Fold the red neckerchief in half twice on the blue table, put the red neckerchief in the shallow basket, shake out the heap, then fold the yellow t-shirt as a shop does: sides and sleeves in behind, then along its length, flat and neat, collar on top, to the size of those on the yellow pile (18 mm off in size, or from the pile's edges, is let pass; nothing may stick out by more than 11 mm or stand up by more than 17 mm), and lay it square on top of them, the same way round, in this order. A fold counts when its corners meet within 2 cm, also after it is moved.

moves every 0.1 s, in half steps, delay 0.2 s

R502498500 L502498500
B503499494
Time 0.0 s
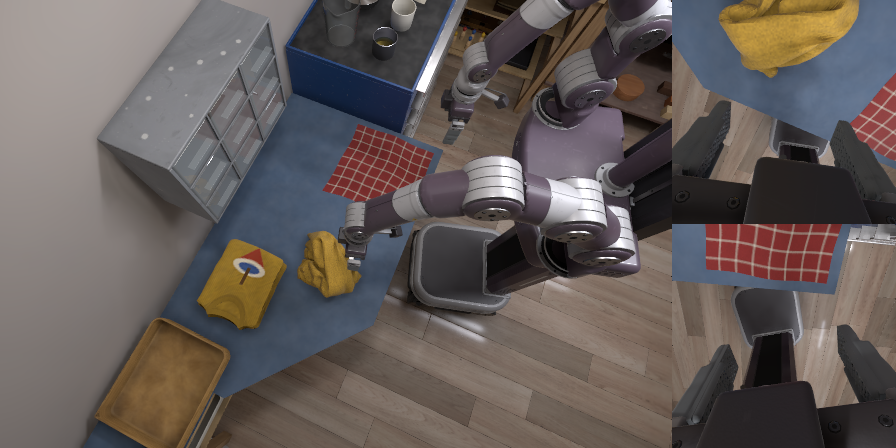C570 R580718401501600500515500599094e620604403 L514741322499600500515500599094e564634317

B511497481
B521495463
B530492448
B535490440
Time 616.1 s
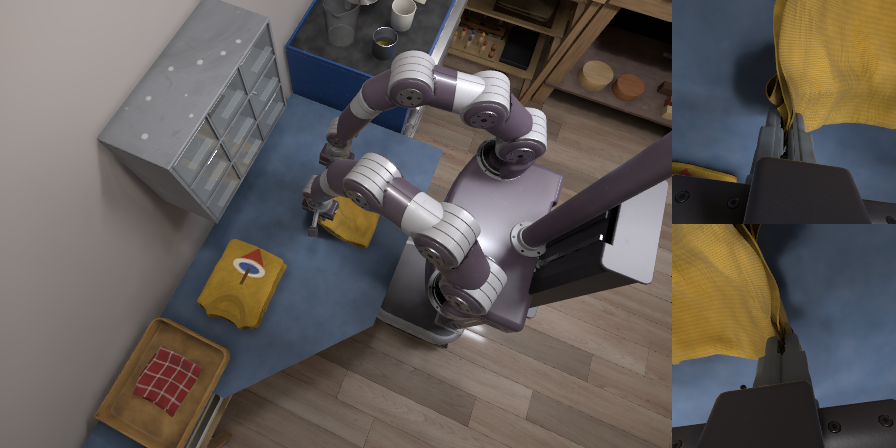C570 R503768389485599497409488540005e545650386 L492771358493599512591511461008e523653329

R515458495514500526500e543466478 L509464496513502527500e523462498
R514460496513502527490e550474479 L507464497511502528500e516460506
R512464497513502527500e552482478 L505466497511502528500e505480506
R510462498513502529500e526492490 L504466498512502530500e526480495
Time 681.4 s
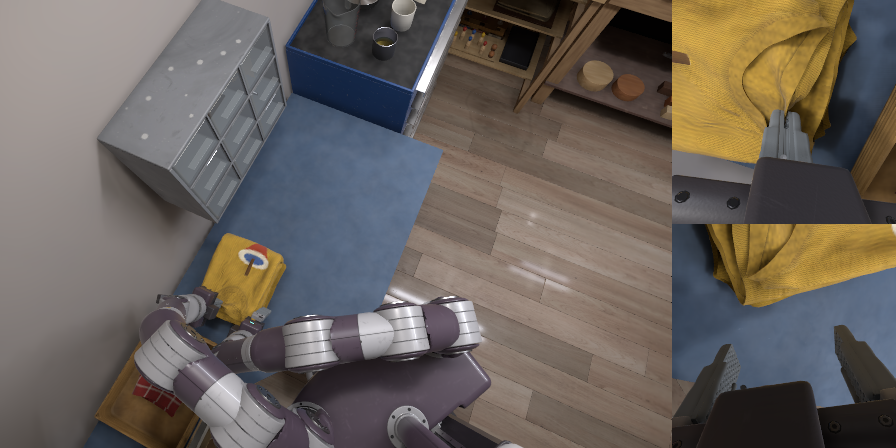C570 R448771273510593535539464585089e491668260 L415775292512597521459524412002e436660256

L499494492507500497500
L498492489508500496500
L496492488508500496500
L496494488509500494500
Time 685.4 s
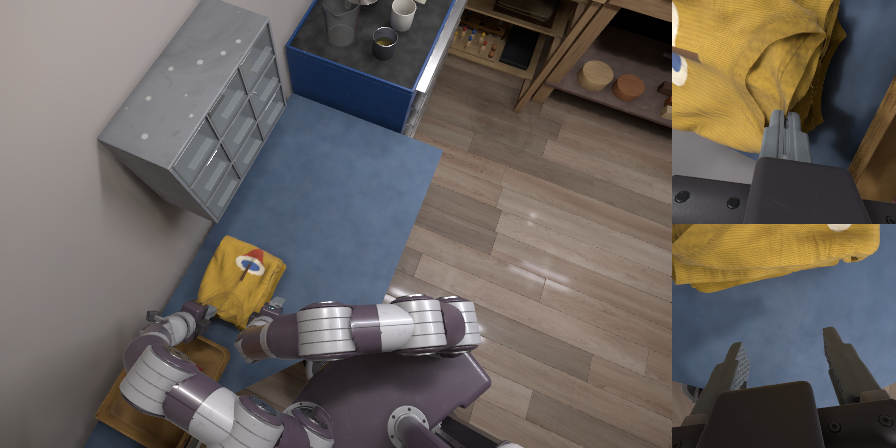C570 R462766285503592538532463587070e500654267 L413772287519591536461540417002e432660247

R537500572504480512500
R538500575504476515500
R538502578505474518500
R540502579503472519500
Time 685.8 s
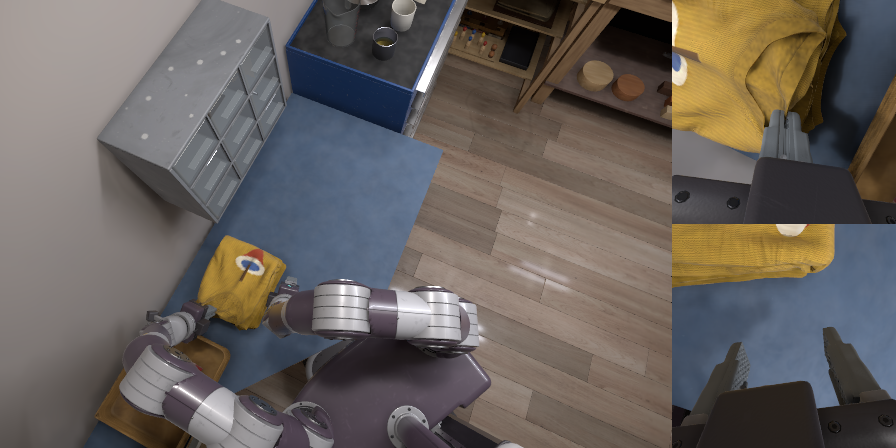C570 R470766300490592539523464590070e508651276 L412772287519591536461540417002e432660247

R540502579503472519500
R538504575503472519500
R527502556502480514500
R518500537503488510500
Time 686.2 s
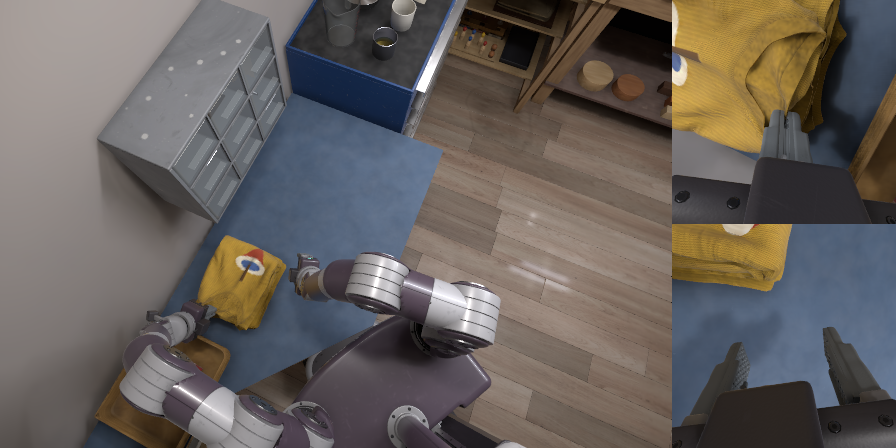C570 R478767317469588536509465593070e528656285 L413772287519591536461540417002e432660247

R509498529503490510500
R512500525503490507500e525516506
R514500525503492507500e503498519 Le503502500
R515502528501490508500e497496529
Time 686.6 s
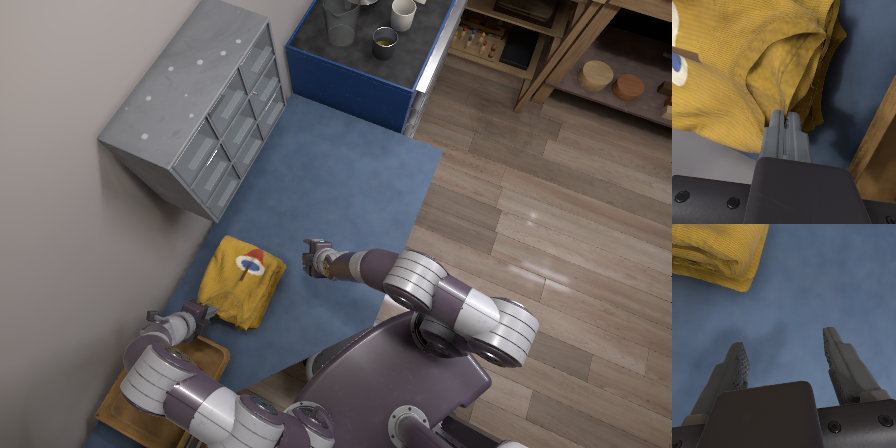C570 R481768326459585533502464593070e538661285 L413772287519591536461540417002e432660247

R520504541499484512500
R523504548500480514500
R521506539500480514500
R518502530500484510500
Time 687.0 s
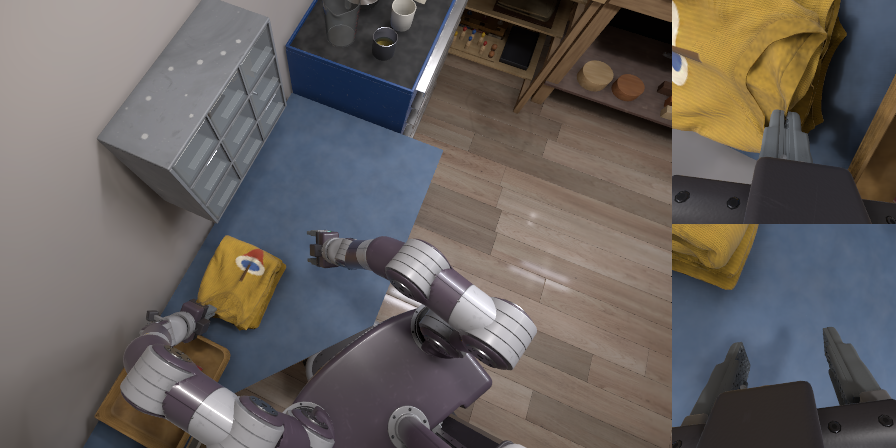C570 R485768334450582529495464593070e537660297 L412772287519591536461540417002e432660247

R511500515
hold
hold
hold
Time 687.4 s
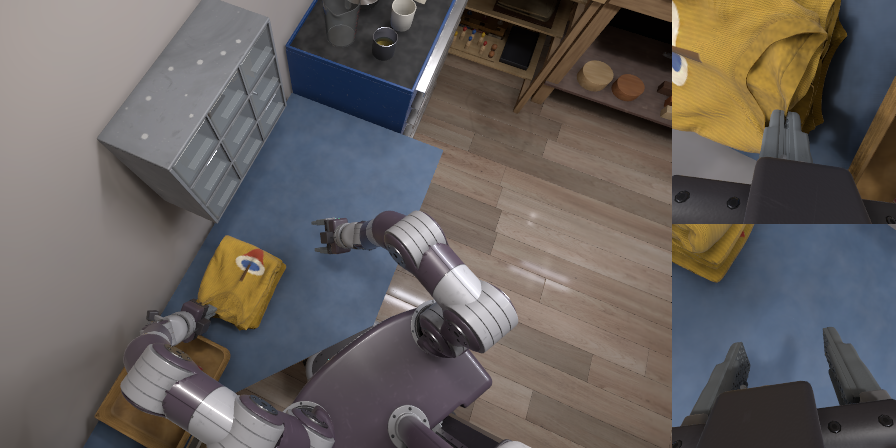C570 R487769339443579524489464592070e538660303 L413772287519592536461540417002e432660247

hold
hold
L501498496501500498500
L500498493
L497500490504500498500
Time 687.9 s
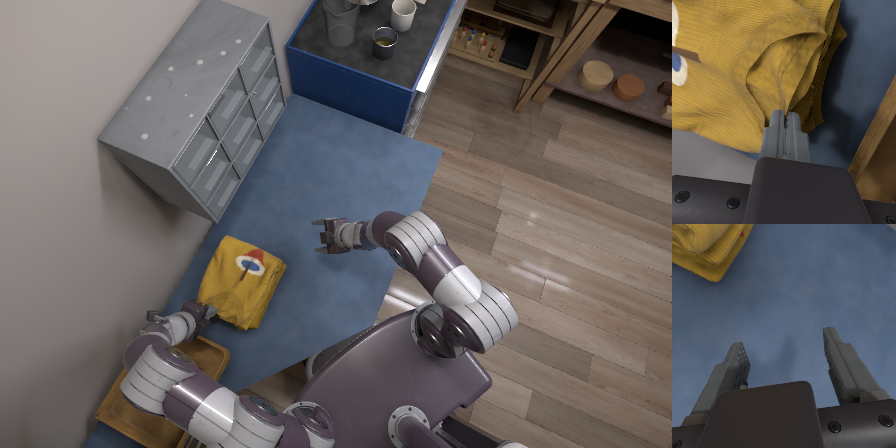C570 R487769339443579524489463592070e538660303 L413772286519591536461541417002e432660247

L497500490506500499500
L498500489507500497500
L496498488507500497500
L496500488
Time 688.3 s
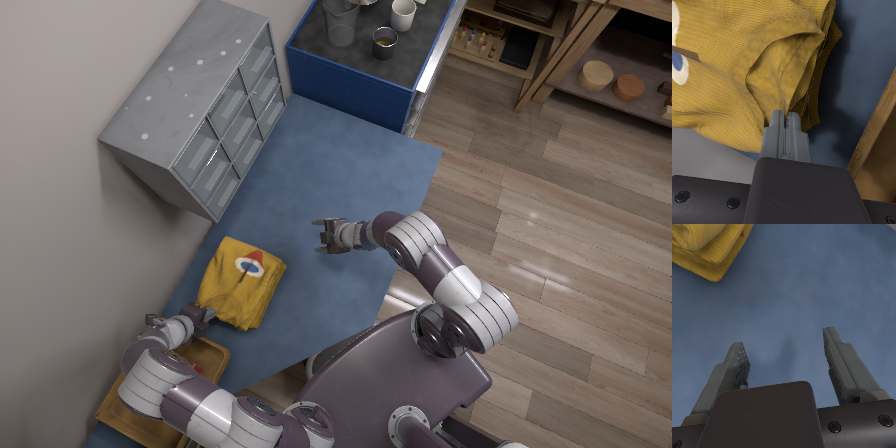C570 R487769339443579524489463592070e538660303 L412772285520590539462543418002e430661245

L496500488504500498500
L498500489505500496500
L498500489506500499500
L499500492503500500500
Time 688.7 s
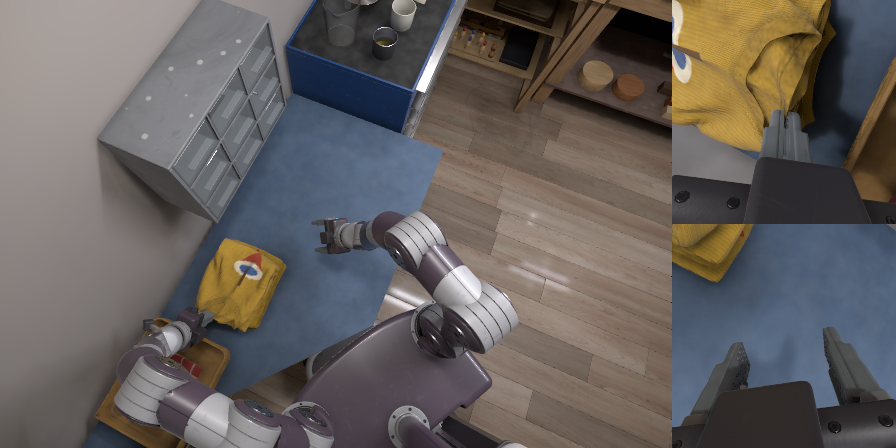C570 R487769339443579524489463592070e538660303 L411773282522588542463547420002e429662242

L499498494503500500500
hold
hold
hold
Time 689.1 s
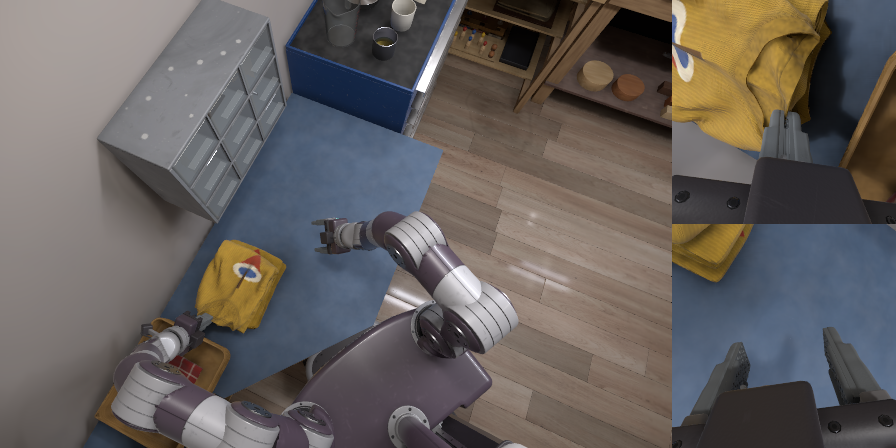C570 R487769339443579524489463592070e538660303 L410773281523587544463550421002e428663241

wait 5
R481488492506494499486 L503500500501500498500
R463480484513486495468 L503502500
R446474479517482493500 L501504498503500500500
R439470479519480491482 L502506497503500500500
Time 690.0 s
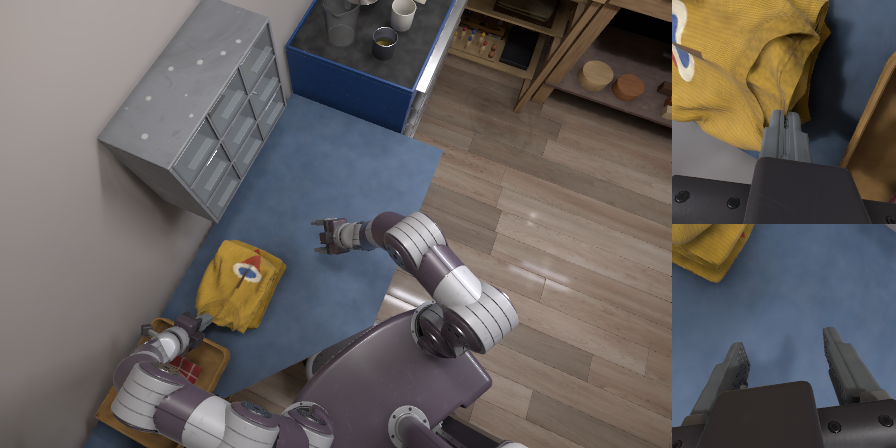C570 R484768338443578525486461591044e536660300 L410773281523586544463550422002e428663241

R433470477519478491500 L503506500504500498500
R429472479520478492488 L503506500504500498500
R426474480520476492500 L503506500504500498500
R427478483520476492494 L504506501
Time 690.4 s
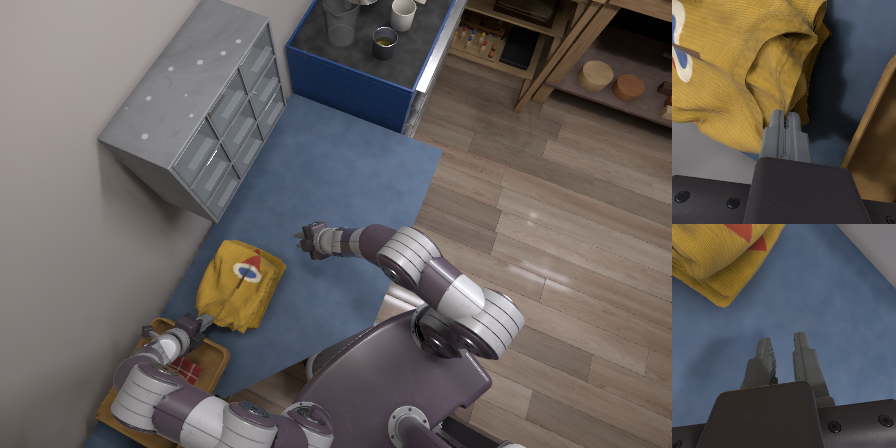C570 R470762334445579527469450581007e532660293 L410775281524585546464552423002e426665240

R429484487519478494500 L503504500503500500500
R432488492518480495500 L503504500504500501500
R435494496517482497500 L502504501
R432500499516482499500 L503502500503500500500
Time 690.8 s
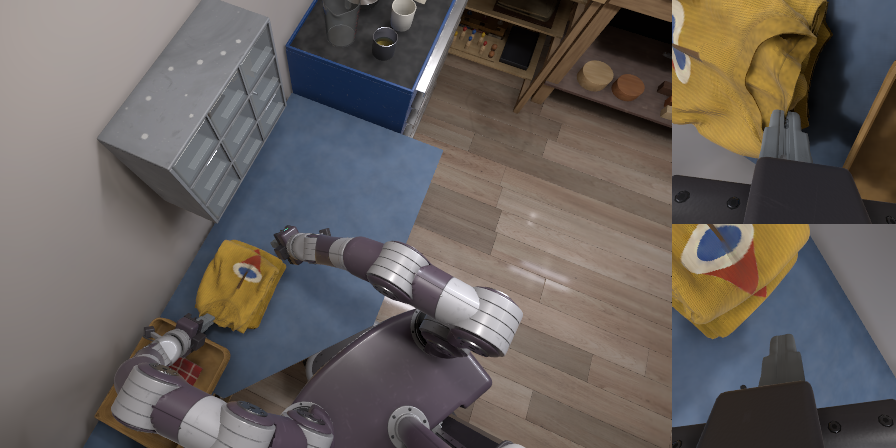C570 R454758330445578529453442566000e528664289 L410777281525584548464554424002e426667240

R429506504517480500500 L503500500
R427508507516480501500
R425510509514480500500
R428510508514482500500
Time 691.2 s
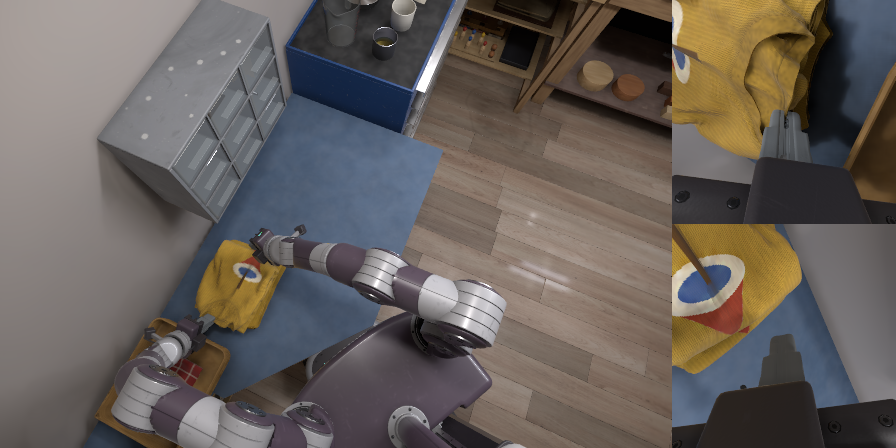C570 R438759330442575531444435551000e519672290 L410777281525583550465556425002e425668240

R434510510514484500500
R442510510513486502500
R454510509510488502500
R467508509506490502500
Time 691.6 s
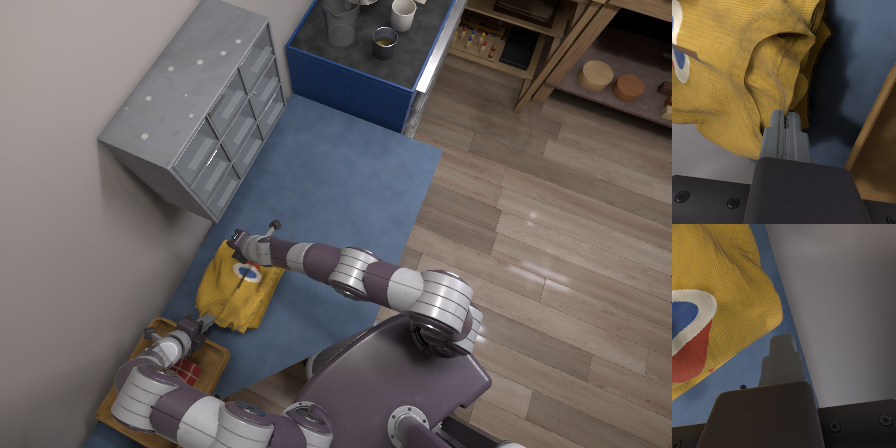C570 R421762332438572530437431535000e509679293 L410777281525583550465556425002e425668240

R484504506
hold
R503498502502500501500
hold
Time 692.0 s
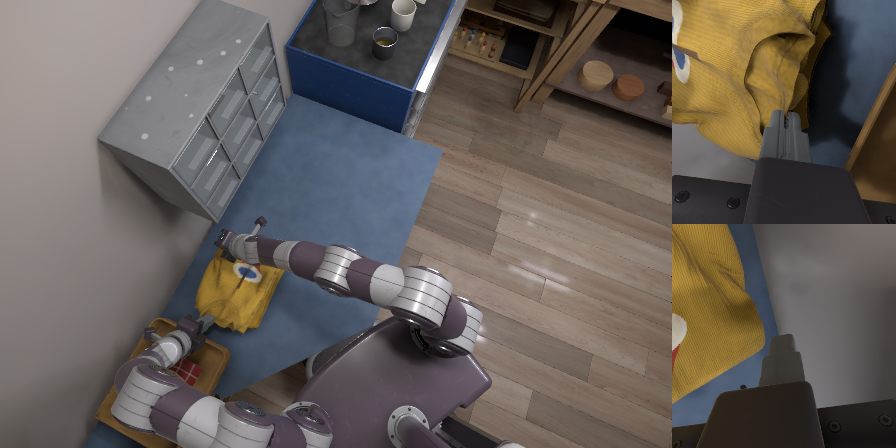C570 R416764333436571529436430530000e505681294 L410777281525583550465556425002e425668239

hold
R503504500
R503510500
R502514497
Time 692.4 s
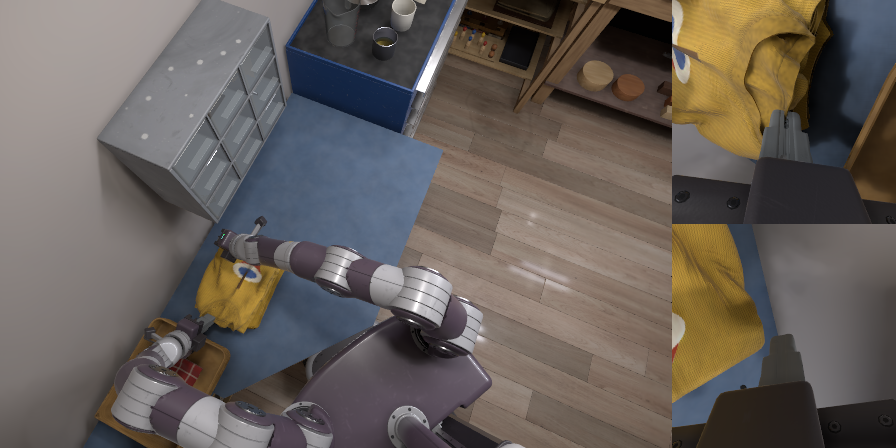C570 R416764333436571530436429530000e505682294 L410777281525583550465556425002e425668239

R502516497
R504516498
R503516500
R501516498
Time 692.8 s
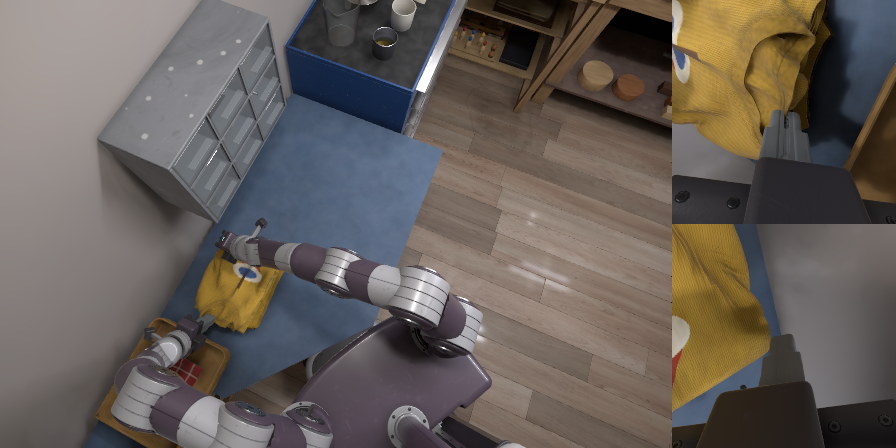C570 R416768333436571530436429530000e505686294 L410777281525583550465556425002e425668239

R502518497
R502518497
R504518498
R501516498
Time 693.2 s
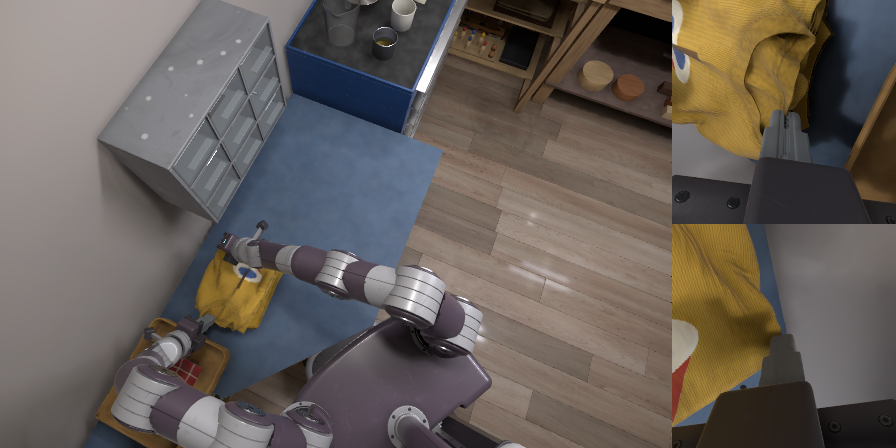C570 R416772332436571530436429530000e505691294 L410777281525583550465556425002e425668239

R501514498
R503512500
R503508500
hold
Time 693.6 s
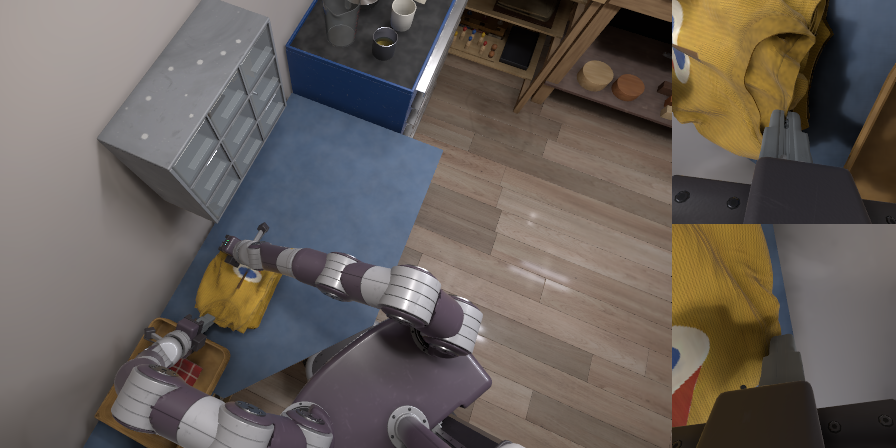C570 R415776332436571530436429530000e505694294 L410777281525583550465556425002e425668239

hold
hold
R503500500
R504504501
R506506502
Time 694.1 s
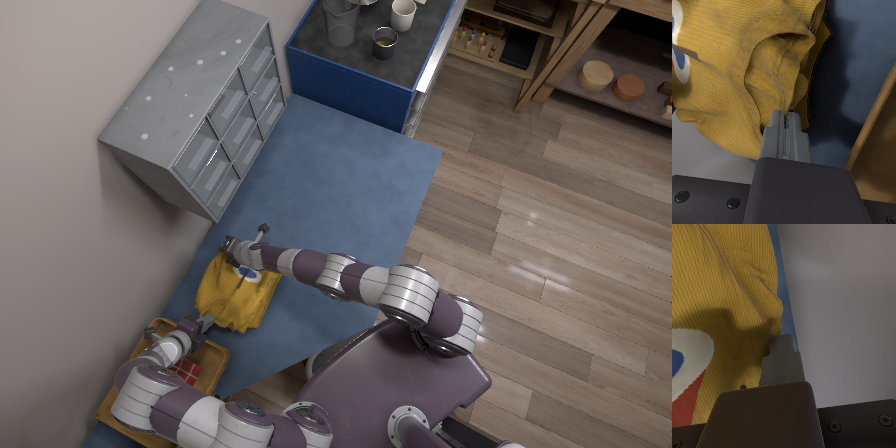C570 R416777332436571530436429530000e505695294 L410777281525583550465556425002e425668239

R508506503
R508504503
R507502505
R505502506
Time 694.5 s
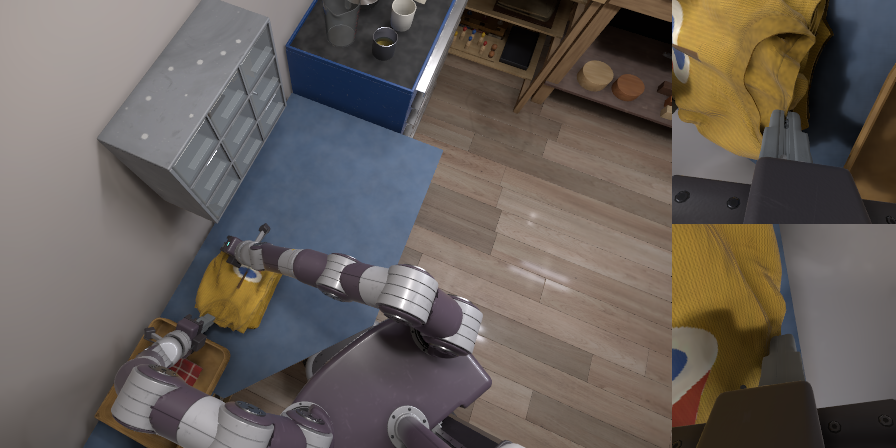C570 R416778333436571530436429530000e505696294 L410777281525583550465556425002e425668239

R507502507
R509500509
R509500509
R507500507
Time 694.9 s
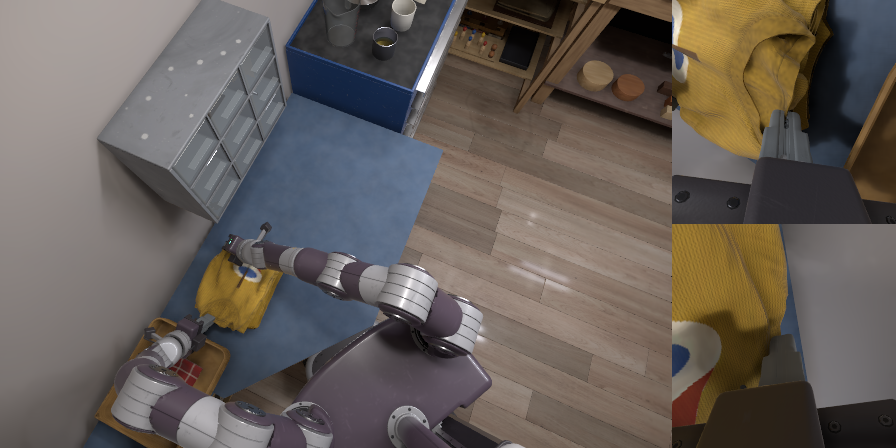C570 R417779334436571530436429530000e505696295 L410777281525583550465556425002e425668239

R505498506
hold
hold
hold
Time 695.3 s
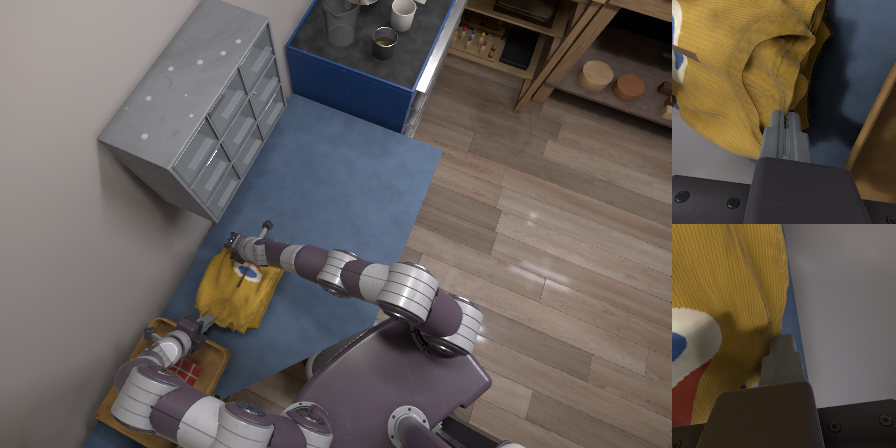C570 R418779336436571530436429530000e505696296 L410777281525583550465556425002e425668239

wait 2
R503492500
R501484498
R502478497
R502474497
R501472496
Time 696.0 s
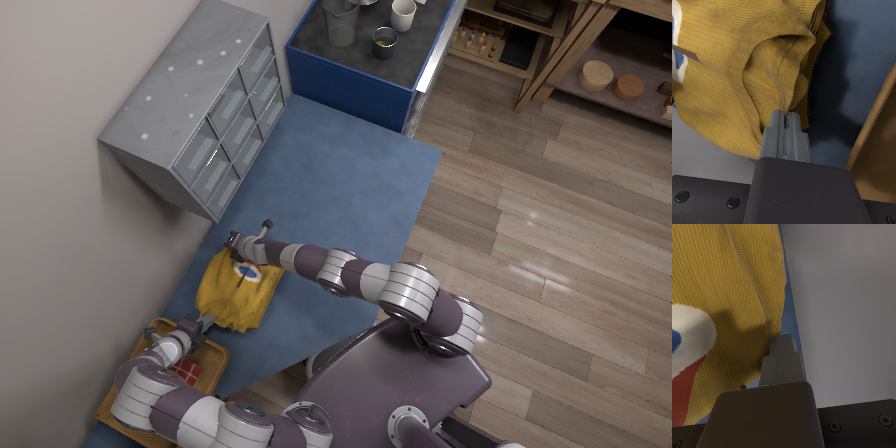C570 R418777336436571530436429530000e506693296 L410777281525583550465556425002e425668239

R499472494
R500472493
R500470493
R497470493
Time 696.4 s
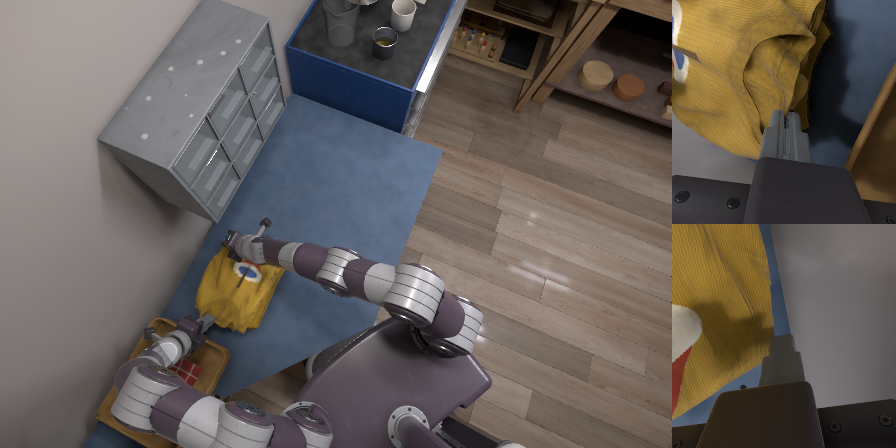C570 R417771335436571530436429530000e506688295 L410777281525583550465556425002e425668239

R496470492
R496472492
R500480493
R501488496
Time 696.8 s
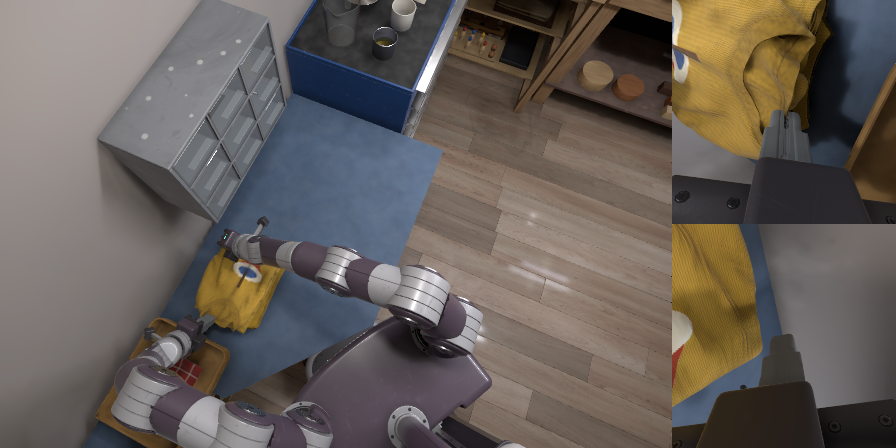C570 R416766334436571530436429530000e505683294 L410777281525583550465556425002e425668239

hold
R503498500
hold
hold
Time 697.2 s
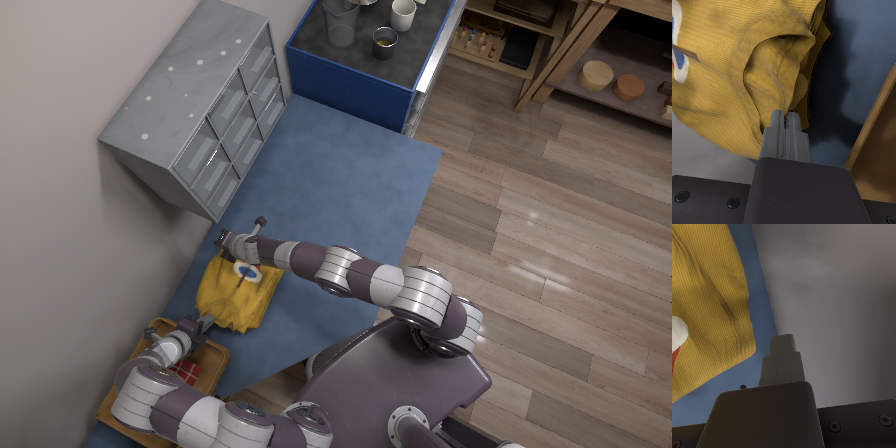C570 R416764333436571530436429530000e505682294 L410777281525583550465556425002e425668239

R512502489
R521508481
R527514475
R527516475
R522518479
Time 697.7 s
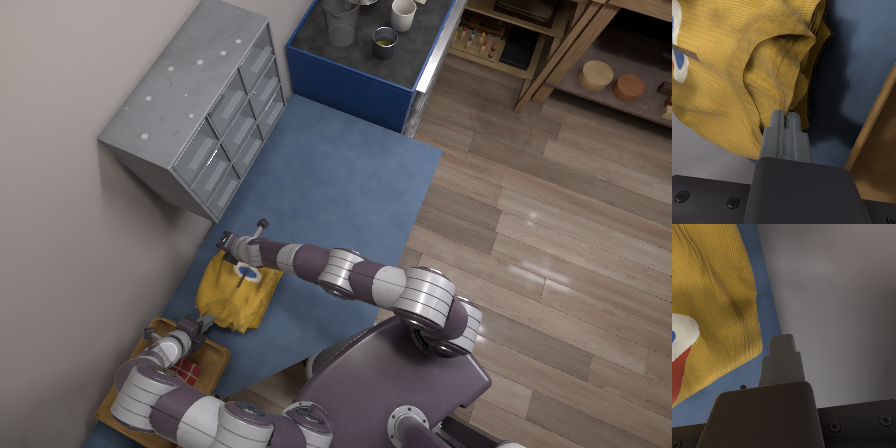C570 R419765330436571530436429530000e509684291 L410777281525583550465556425002e425668239

R516520487
R510522492
R505526496
R503528500
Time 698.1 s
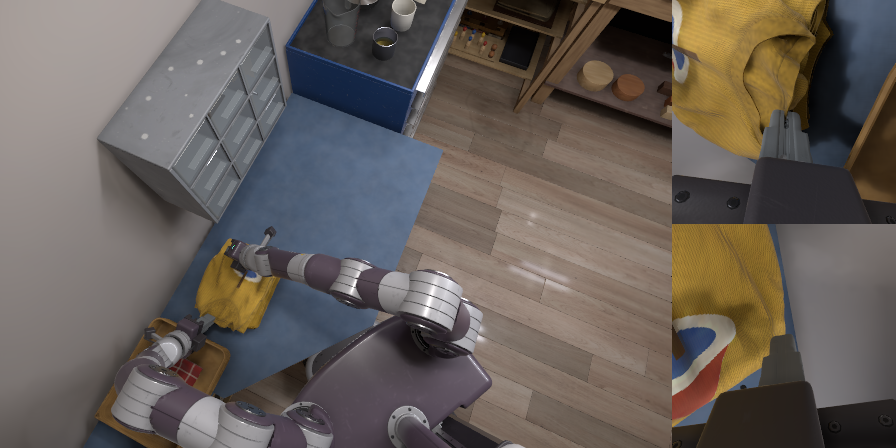C570 R422770327436571530436429530000e513689289 L410777281525583550465556425002e425668240

R504528501
R506522502
R505516503
R508510510
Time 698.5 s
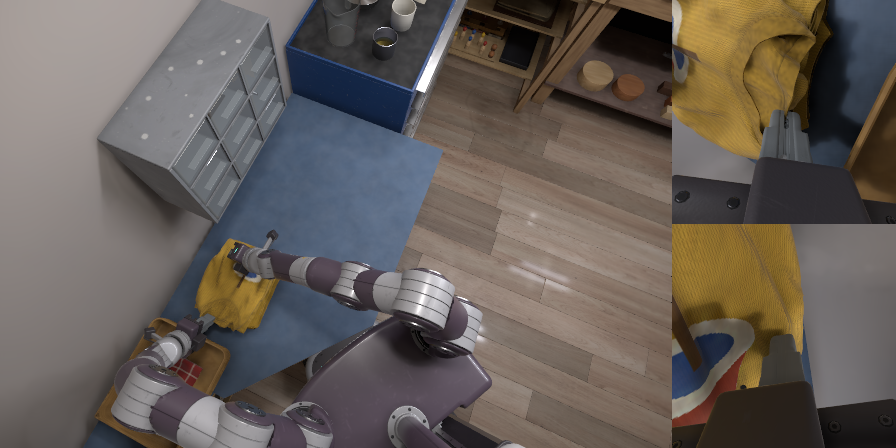C570 R423776327436571530436429530000e513695289 L410777281525583550465556425002e425668240

R512506518
R514502522
R512500521
R508498513
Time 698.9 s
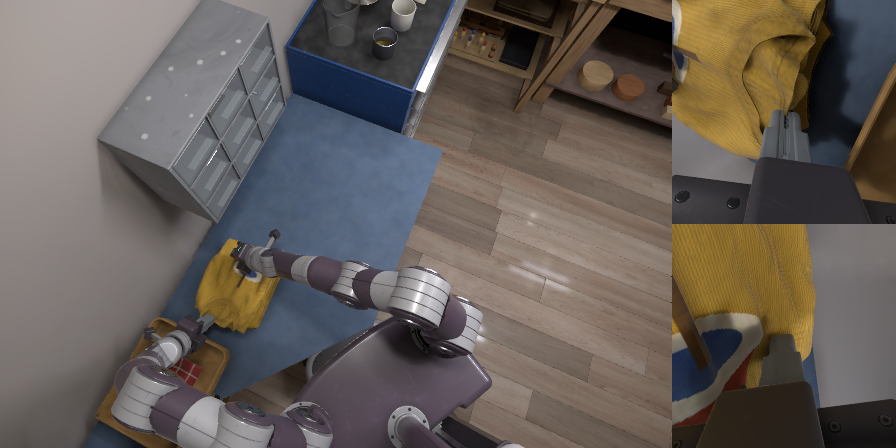C570 R424778329436571530436429530000e513696291 L410777281525583550465556425002e425668240

R505496503
R504488498
R503476495
R505468493
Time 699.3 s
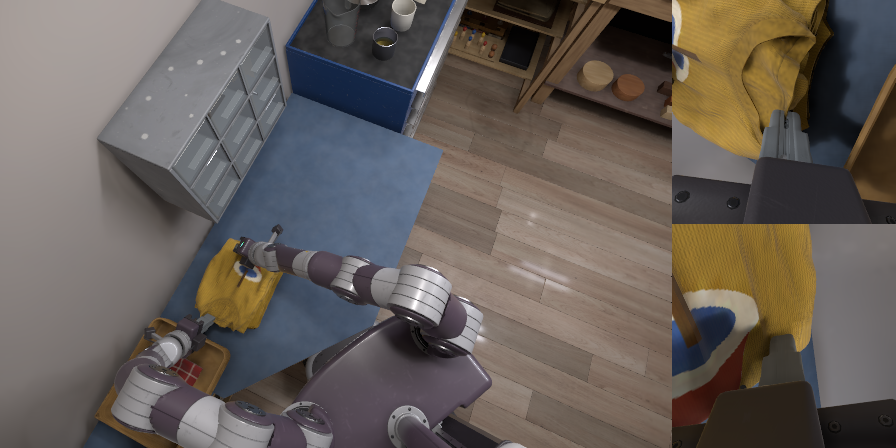C570 R425778332436571530436429530000e513695292 L410777281525583550465556425002e425668239

R506466492
R508474486
R512484479
R516486474
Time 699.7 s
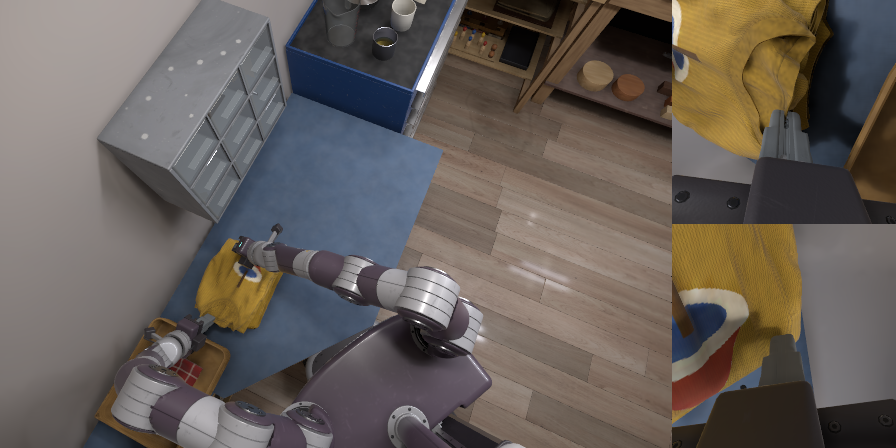C570 R426772330436571530436429530000e515689291 L410777281525583550465556425002e425668240

R518488471
R516492474e512492486 Le501502498
R511498481e503488492
R507506490e498498496
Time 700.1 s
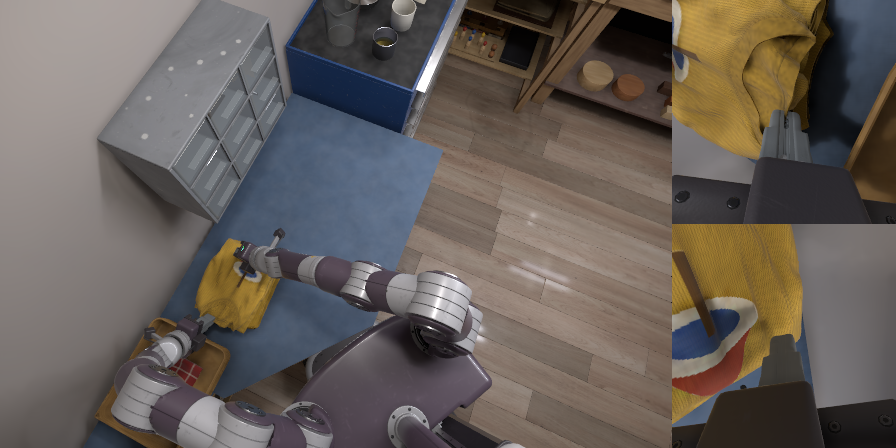C570 R429770325436571530436429530000e519688287 L410777281525583550465556425002e425668239

R505514496e497510500
R504524501e494514505
R504528501e492522504 Le499500502
R504526501
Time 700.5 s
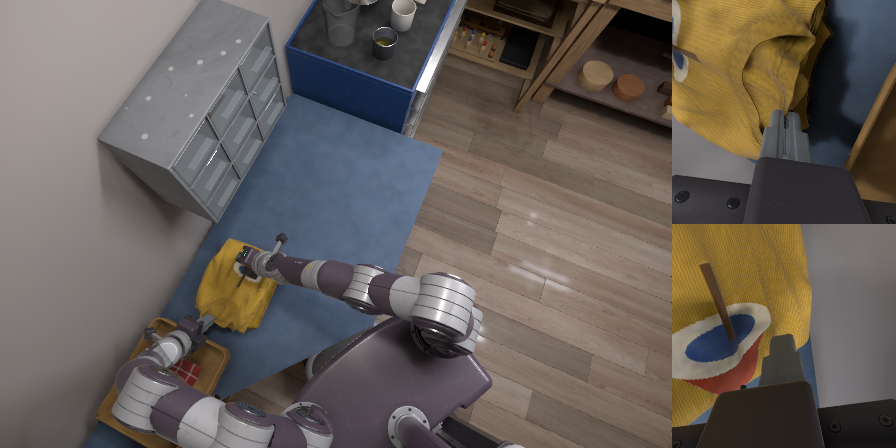C570 R430772323436571530436429530000e518689287 L410777281525583550465556425002e426668239

R503522502
R508514510
R512506518
R513502519e500500510
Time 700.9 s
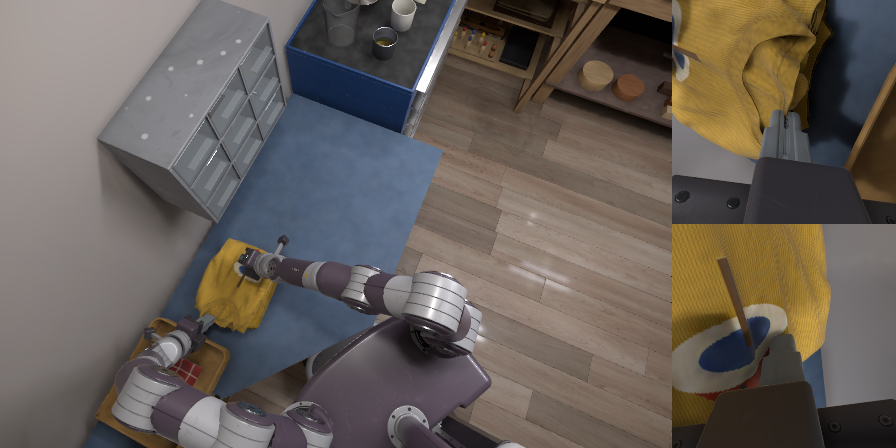C570 R430778324436571530436429530000e518694287 L410777281525583550465556425002e426668239

R512502518500500500500e498496510
R509500511e498500506
Re499500502
R504488498
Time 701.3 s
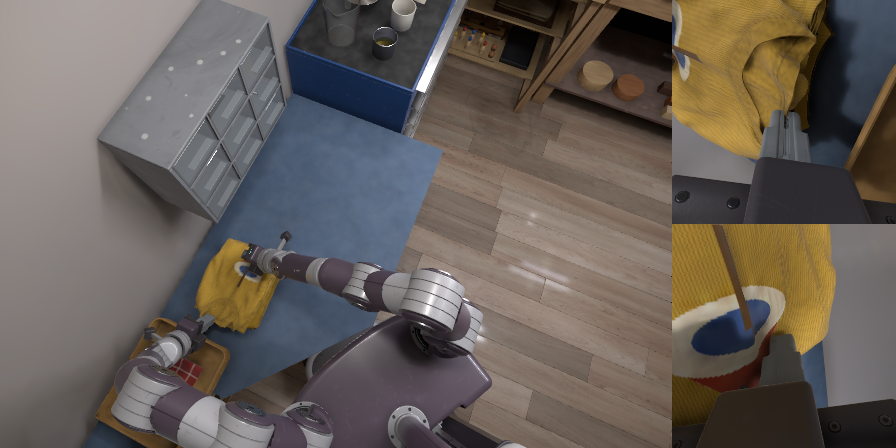C570 R432779328436571530436429530000e519694289 L410777281525583550465556425002e425668240

R505478496
R506470495
R506462492
R510460485
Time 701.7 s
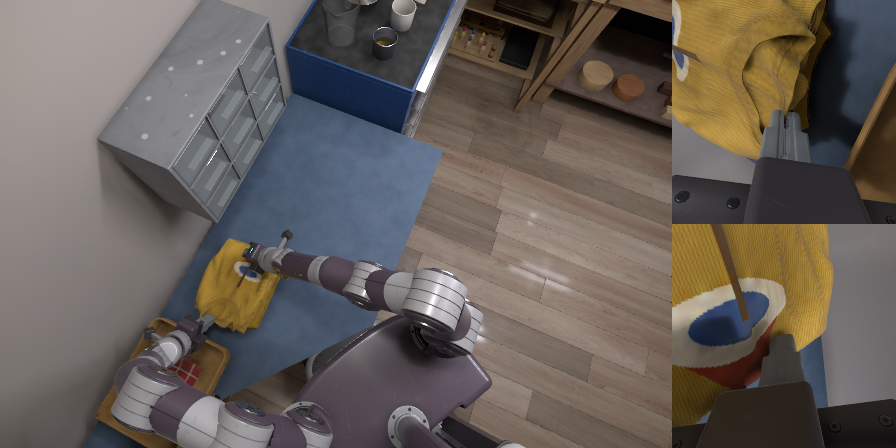C570 R433775327436570530436429530000e519690289 L410777281525583550465556425002e425668240

R515462479
R517466475
R516470477
R512482486
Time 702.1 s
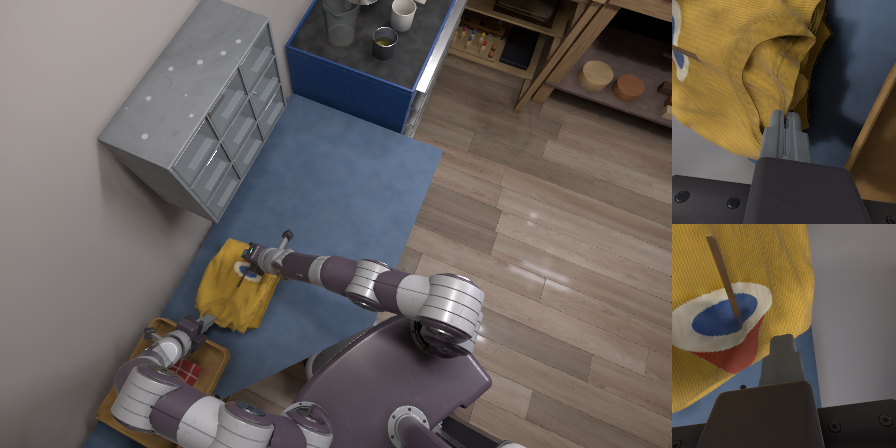C570 R435767323436570530436429530000e521680286 L410777281525583550465556425002e425668240

R506494495
hold
hold
R498500496496500492500
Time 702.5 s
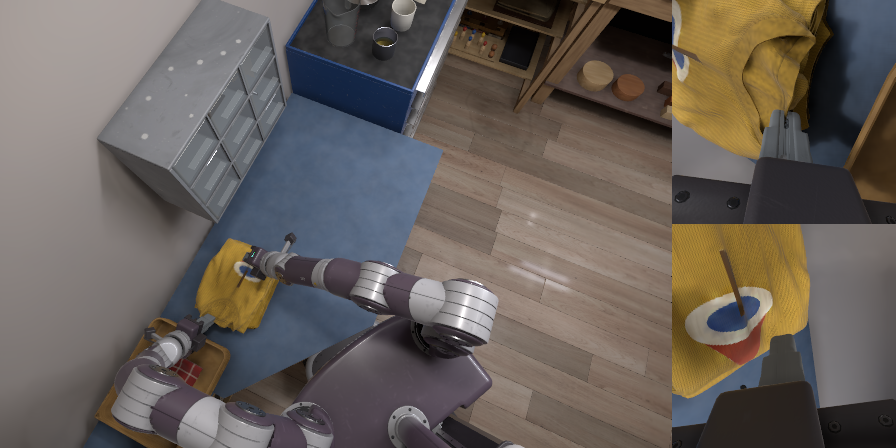C570 R436765321436570530436429530000e522678285 L410777281525583550465556425002e425668240

R492504490491500484500
R490508486489500478500
R492510487489500478500
R495510489491500481500
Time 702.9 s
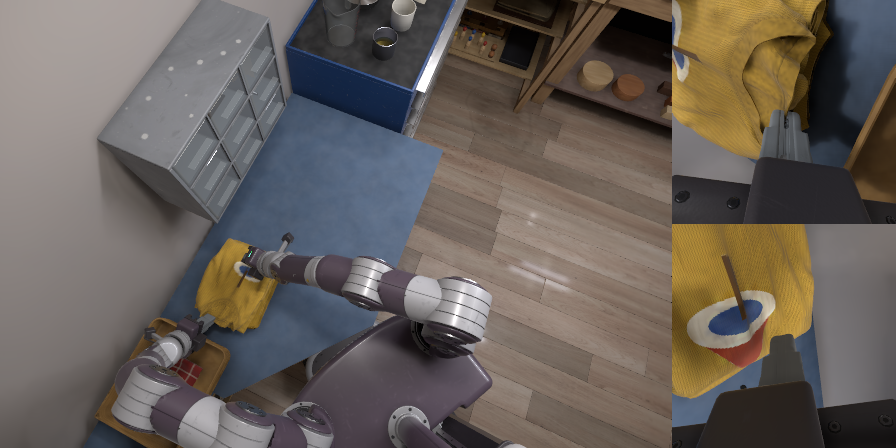C570 R435766320442577527431436532000e511670289 L410777281525583550465556425002e425668240

R499512492494500488500
R501516496
R504520498
R506524499
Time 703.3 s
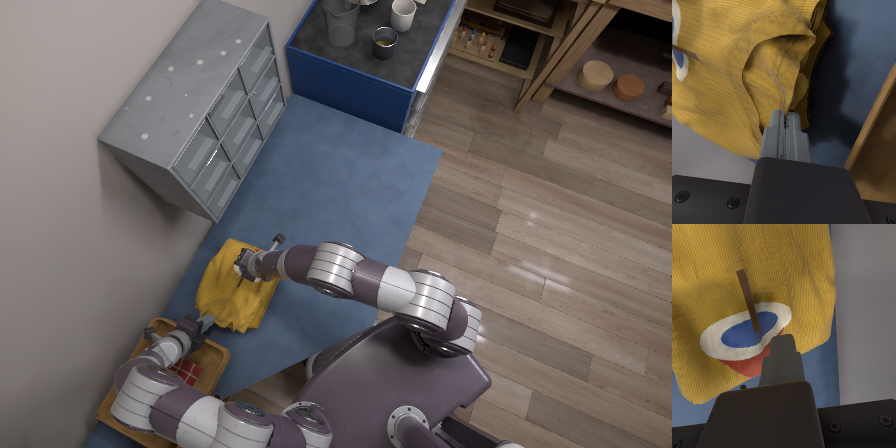C570 R434770318452585522423447536000e501666292 L410777281525583550465556425002e425668240

R507528500500500500500
R507526500
R509520501
R512510511
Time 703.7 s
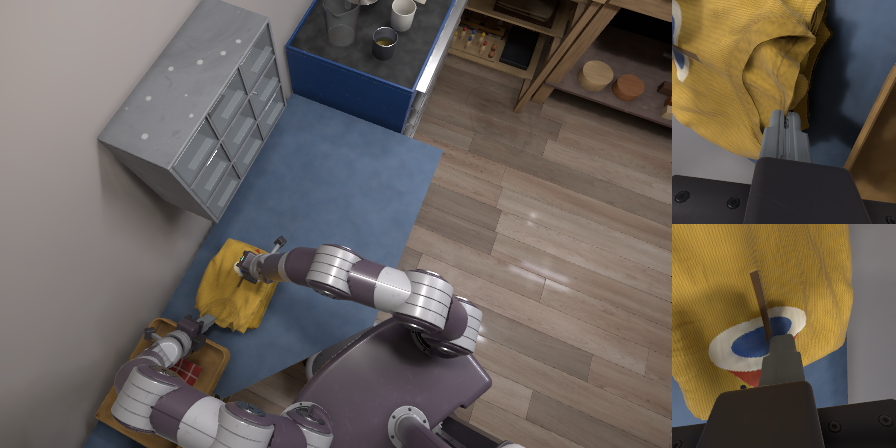C570 R435776318452585522423447536000e502672292 L410777281525583550465556425002e425668240

R517504521
R519502525
R517502524
R510500514
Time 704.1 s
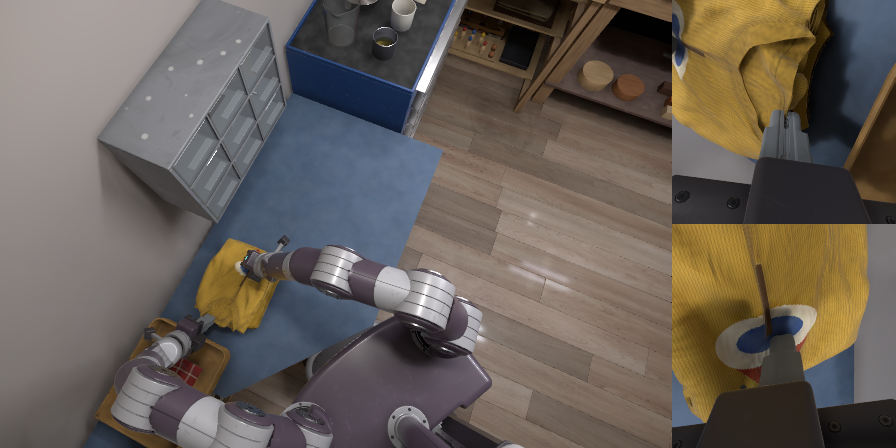C570 R437778321452585522423447536000e505675293 L410777281525583550465556425002e425668240

R504496505
R504484498
R505472496
R505466493
